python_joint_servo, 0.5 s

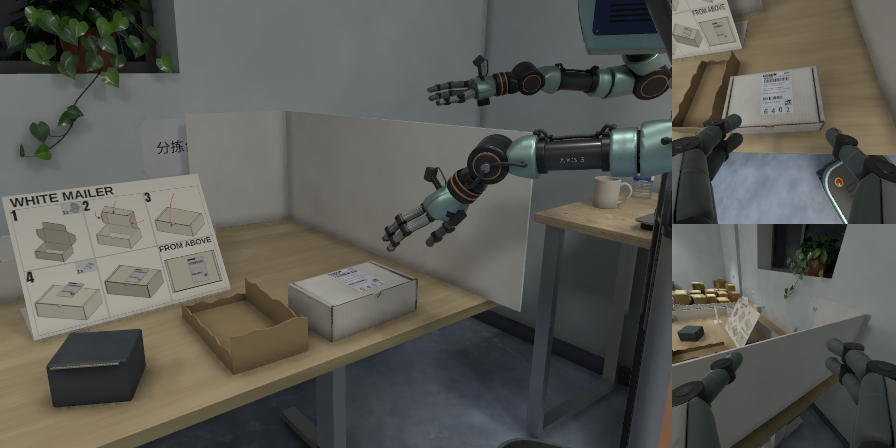R joints -34 42 137 12 -17 103, 457 -221 440, 90 39 -20, 42 -89 16, 92, tips 0 -55 146, 12 54 147, -12 54 147. L joints -34 13 117 23 -43 56, 380 236 185, 63 -20 -75, -50 -85 -19, 92, tips 0 55 145, 12 -54 147, -12 -54 147. Torso joints 905. Base. Camera 98 1196 495, 41 -87 -27, -91 -42 -1
right.servo_j([-0.594, 0.735, 2.393, 0.208, -0.289, 1.796])
right.gripper.move(0.092)
right.move_thumb(0.000, -0.055, 0.146)
right.move_index(0.012, 0.054, 0.147)
right.move_middle(-0.012, 0.054, 0.147)
left.servo_j([-0.585, 0.232, 2.045, 0.396, -0.743, 0.975])
left.gripper.move(0.092)
left.move_thumb(0.000, 0.055, 0.145)
left.move_index(0.012, -0.054, 0.147)
left.move_middle(-0.012, -0.054, 0.147)
torso.move(0.905)
base.move(0.000, 0.000, 0.000)

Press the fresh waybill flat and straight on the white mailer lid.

right.servo_j([-0.594, 0.733, 2.392, 0.210, -0.290, 1.793])
left.servo_j([-0.717, 0.251, 2.080, 0.287, -0.487, 1.431])
left.gripper.move(0.093)
left.move_index(0.012, -0.054, 0.146)
left.move_middle(-0.012, -0.055, 0.147)
